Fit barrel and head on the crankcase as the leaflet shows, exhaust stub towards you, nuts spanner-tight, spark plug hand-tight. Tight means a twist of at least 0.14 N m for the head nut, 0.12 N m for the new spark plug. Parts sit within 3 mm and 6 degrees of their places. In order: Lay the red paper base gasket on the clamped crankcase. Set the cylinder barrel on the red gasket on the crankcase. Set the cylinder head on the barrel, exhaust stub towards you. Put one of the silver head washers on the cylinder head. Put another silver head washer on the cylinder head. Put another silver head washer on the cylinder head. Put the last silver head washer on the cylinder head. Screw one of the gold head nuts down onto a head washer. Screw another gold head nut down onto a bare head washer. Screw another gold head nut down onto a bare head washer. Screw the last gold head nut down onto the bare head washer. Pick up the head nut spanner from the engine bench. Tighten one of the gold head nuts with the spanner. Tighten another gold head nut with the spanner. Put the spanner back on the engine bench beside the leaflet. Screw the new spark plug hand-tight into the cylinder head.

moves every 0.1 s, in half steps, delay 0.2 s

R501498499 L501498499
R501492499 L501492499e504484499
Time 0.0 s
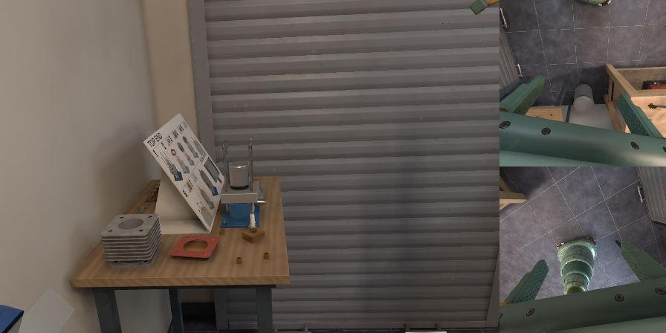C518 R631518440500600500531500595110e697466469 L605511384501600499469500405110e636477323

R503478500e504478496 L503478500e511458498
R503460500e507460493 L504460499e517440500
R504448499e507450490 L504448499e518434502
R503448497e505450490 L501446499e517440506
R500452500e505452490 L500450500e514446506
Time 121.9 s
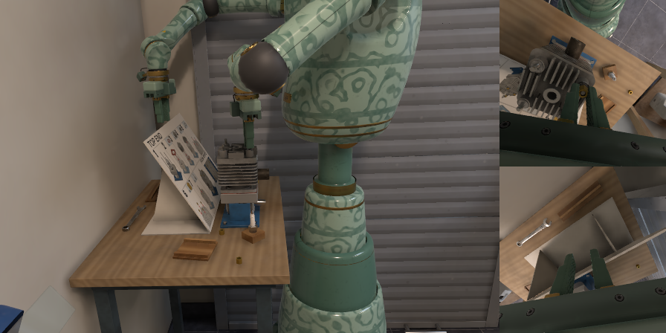C518 R428551555500600500539500592024e467458602 L497562498501600500522500402013e505505427

L500500500501548502500
L500500500501592502500e506508501
L500500500498612501500
L502500499498616501500e504506502
L502500499500618500500
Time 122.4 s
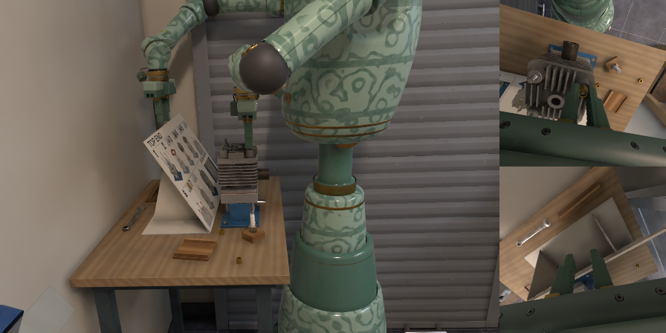C518 R428551555500600500539500592024e467458602 L497562498500600500486500401013e506506426

L502500499500618500500
L502500499498618501500e504504502
L500500497498616501500
L500500497498616501500
L499500498498616501500e501504502
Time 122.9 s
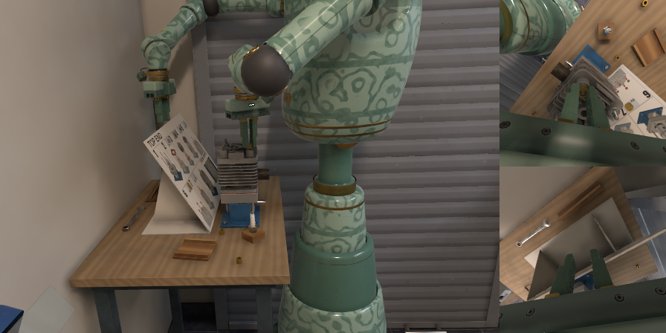C518 R428551555500600500539500592024e467458602 L497562498500600500406501467013e506507427

L499500498498618501500
L499500498498616501500
L498500497498618501500e503506500
L498500497498616501500
L496500498500616503500
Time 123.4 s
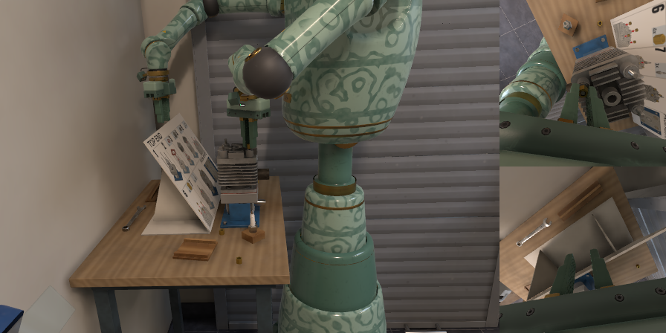C518 R428551555500600500538500592024e467458602 L498562498501600500427500568013e507507427

L497500500500616503500e504504499
L497500500500618503500
L497500500498618501500
L497500500498616501500e504504502
L497500500501616502500
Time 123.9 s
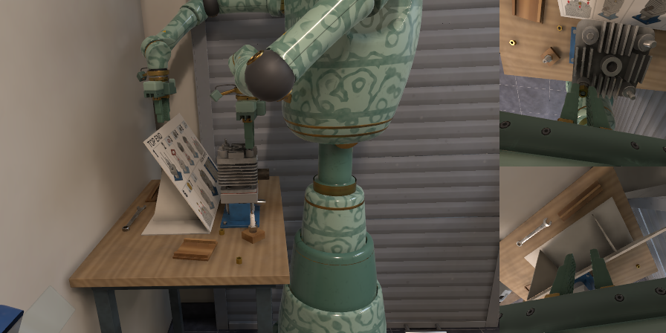C518 R428551555500600500539500592024e467458602 L498562498501600500527500596013e508509427

L498500501501616502500
L498500501498618501500e502506503
L498500501498616501500
L498500501500608500500
L498500501501568502500
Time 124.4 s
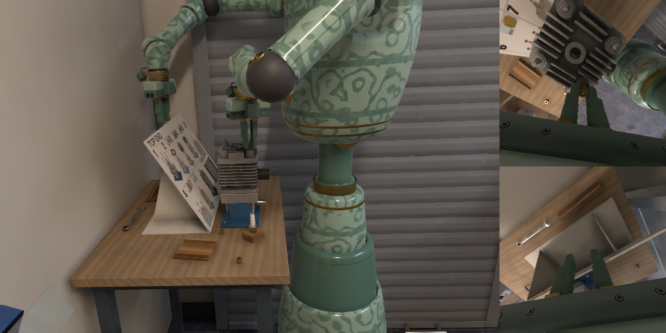C518 R428551555500600500539500592024e467458602 L498562498501600500598499521013e509509427

L498500501501524502508
hold
hold
hold
L503498500500492500500
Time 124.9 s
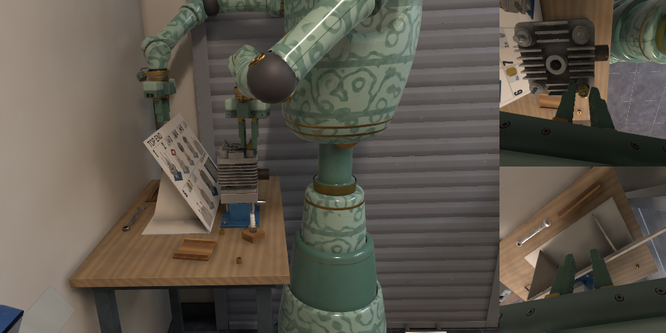C518 R428551555500600500539500592024e467458602 L497562498500600500595500469021e509510427

L503498500500452500500
L501500502500408500500e500502500
L500500500500386500500
L502498499502384499500
L502498499502384499500e499498498
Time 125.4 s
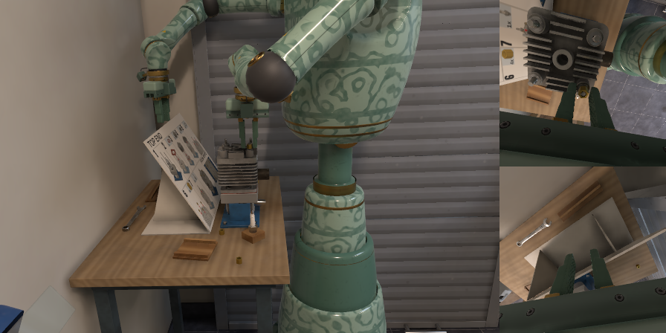C518 R428551555500600500539500592024e467458602 L497562498500600500600500504021e509510427

L500500500500384500500
L500500500500382500500
L500500500500384500500e500498500
L501500502500382500500
L503498500500382500500
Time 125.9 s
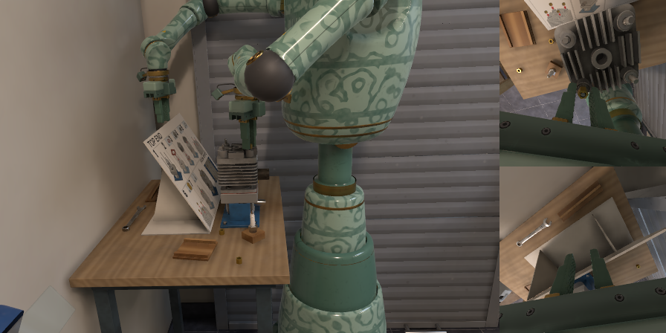C518 R428551555500600500539500592024e467458602 L497562498500600500543500590021e508508427

L502498499500384500500e499498498
L500500500502384499500
L500500500502384499500
L500500500500384500500e497498500
L502500499500384500500
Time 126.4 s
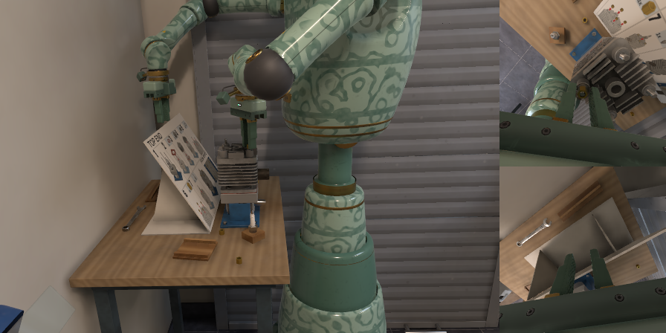C518 R428551555500600500539500592024e467458602 L497562498500600500439500580021e507508427

L503498500500382500500
L500498500500382500500e498498501
L500500500502384499500
L500500500502384499500
L500498500500384500500e497496500
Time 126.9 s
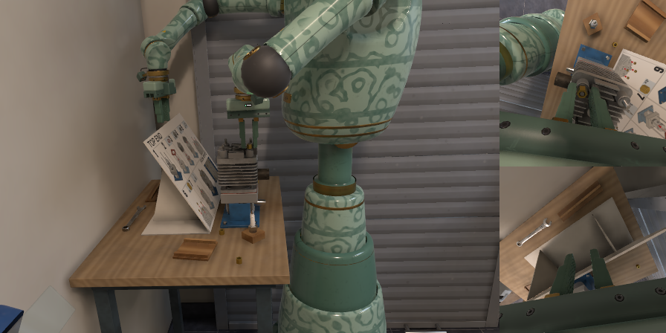C518 R428551555500600500539500592024e467458602 L497562498500600500401500483021e507507427

L501498502500384500500
L503500500502384499500
L502500499502382499500e500500500
L502500499500392500500
L500500500500432500500
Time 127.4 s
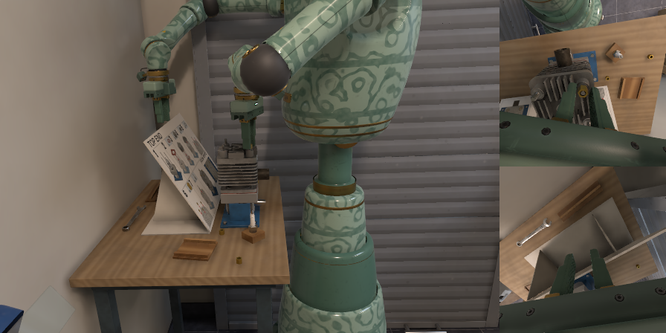C518 R428551555500600500539500592024e467458602 L497562498500600500470500405021e506506427

L500498500500476500500
hold
hold
L500500500500500500489
hold
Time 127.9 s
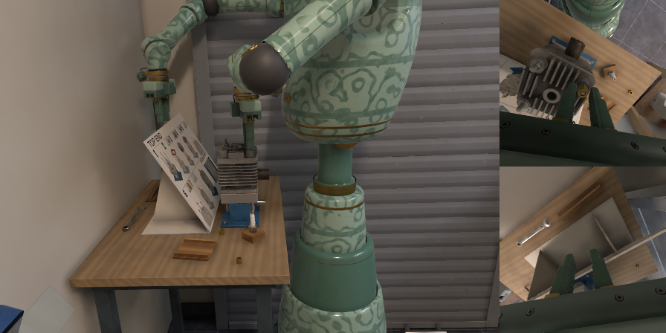C518 R428551555500600500539500592024e467458602 L497562498500600500521500402021e506506427

hold
hold
L503500500501508502500
L503500500500548500500
L503500500500592500500e504506502
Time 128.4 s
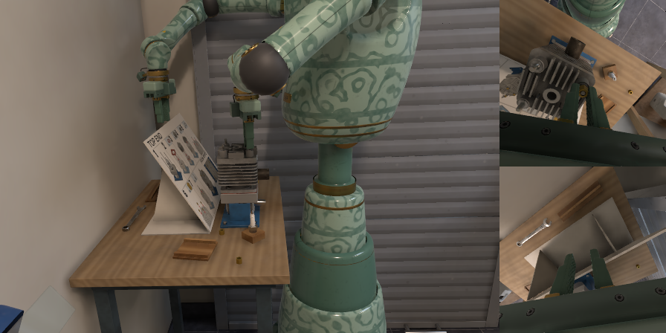C518 R428551555500600500539500592024e467458602 L497562498501600500522500402013e506506427

L503500500500614500500
L502500499500616500500
L502500499498618501500e504504502
L502500499498616501500
L500500497498616501500
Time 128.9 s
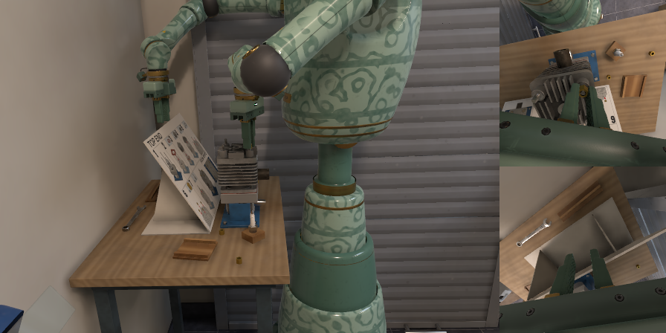C518 R428552555500600500539500592024e467458602 L497562498500600501446501416013e506506426

L500500497498618501500e501504502
L500500497498616501500
L500500497498614501500e503504500
L498500497498616501500
L498500497498618501500e503504500
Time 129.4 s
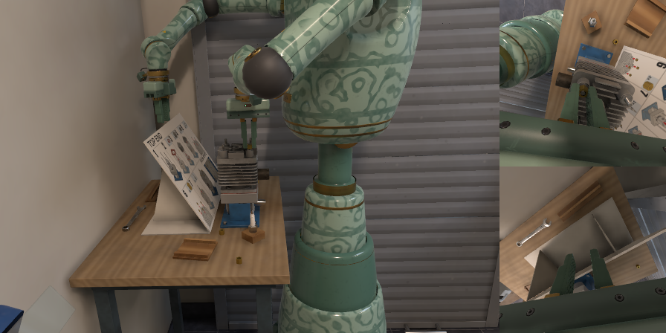C518 R428552555500600500539500592024e467458602 L498562499501600501400501509013e507507427

L498500497498616501500
L498500497500616503500
L496500498500618503500e503504500
L496500498500618503500
L496500498500616503500
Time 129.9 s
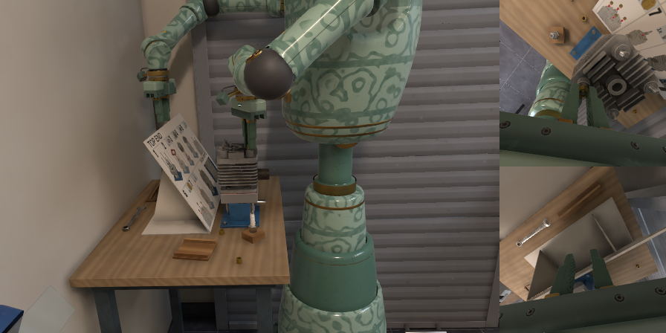C518 R428551555500600500539500592024e467458602 L498562498501600500462500592013e507508427

L497500500500616503500e504504502
L496500501500616503500
L496500501500616503500e504506502
L497500502500616503500
L497500502498616501500
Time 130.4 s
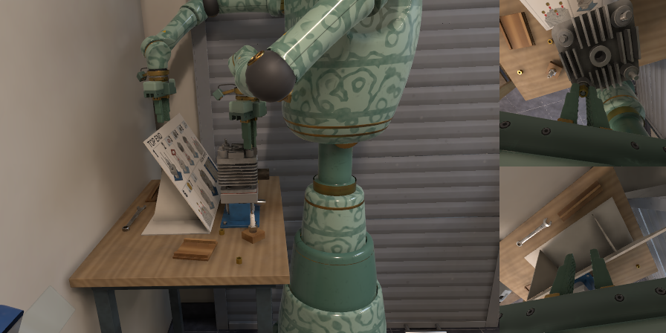C518 R428551555500600500539500592024e467458602 L498562498501600500565499576013e508509427

L497500502500616500500e504506502
L498500501500610500500
L500500503501568502500
L500500503501524502508
hold
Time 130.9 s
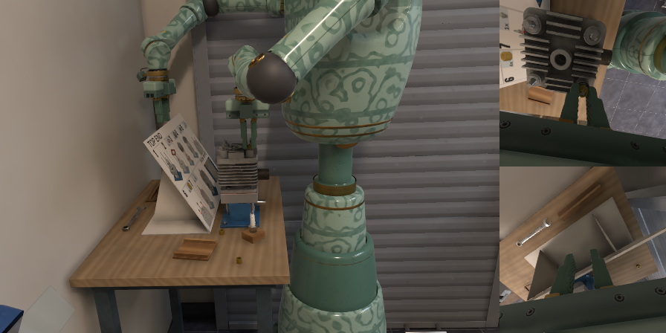C518 R428551555500600500539500592024e467458602 L498562498501600500598499480013e509510427

L501498502500492500500
L500498500500452500500
L500500500500408500500e500500500
L502500499500388500500
L502500499502384499500
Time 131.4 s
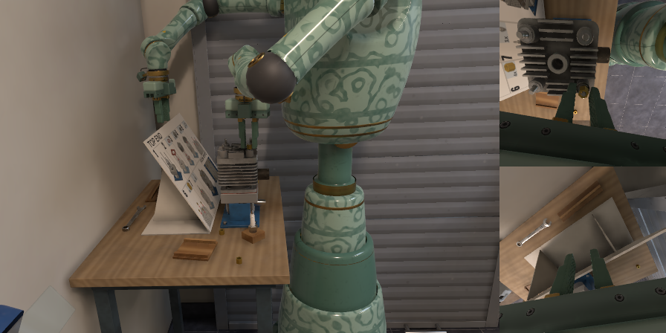C518 R428551555500600500539500592024e467458602 L497562498500600500599500484021e508509427

L500498500502384499500e499498498
L500498500500382500500
L501500502500382500500
L500500500500382500500e500500500
L500500500500382500500
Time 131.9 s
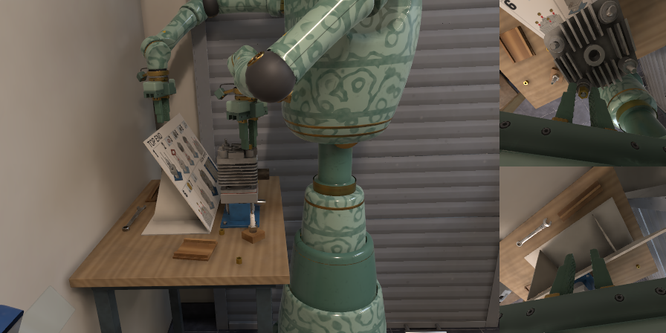C518 R428552555500600500539500592024e467458602 L497562498501600500562500579021e508509427

L502500499500384500500
L503498500500382500500e497498500
L501498502500384500500
L501500502500384500500
L500500500500384500500e502498499
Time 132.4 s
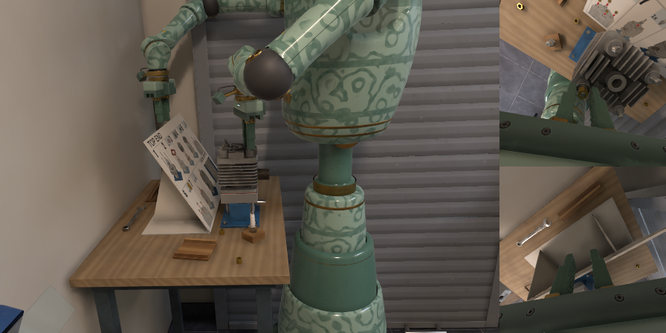C518 R428552555500600500539500592024e467458602 L497562498500600500458500591021e507508427

L502498499500382500500
L502498499500384500500
L500500500502382499500e499500498
L500500500502384499500
L502500499500382500500
